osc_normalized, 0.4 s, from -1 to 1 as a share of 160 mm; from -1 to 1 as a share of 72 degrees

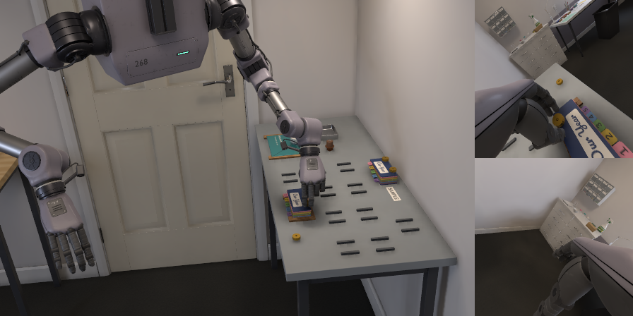R 304 -370 1028, 0 0 -100, 100 0 0, 96, tips 15 -12 123, 26 105 124, 5 106 125, -16 106 122, -40 102 103. L 239 348 855, -1 0 -100, -83 56 1, 31, tips 15 -24 124, 23 -70 125, 5 -69 125, -11 -40 66, -27 -38 59. Base. Camera 1332 -520 1709, -78 45 -45, 53 84 -8

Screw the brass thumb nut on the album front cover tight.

[0.000, 0.000, 0.000, 0.000, 0.000, 0.000, -1.00, 0.000, 0.000, 0.000, 0.000, 0.000, 0.000, 0.000, 0.000, 0.000, 0.000, 0.000, 0.000, 0.000, 0.000, 0.000, 0.000, 0.001, 0.003, 0.000, 0.000, 0.614, 0.37, 0.000, 0.000, 0.000, 0.000, 0.000, 0.000, 0.000, 0.000, 0.000, 0.000, 0.000, 0.000, 0.000, 0.000, 0.000, 0.000, 0.000, 0.000]
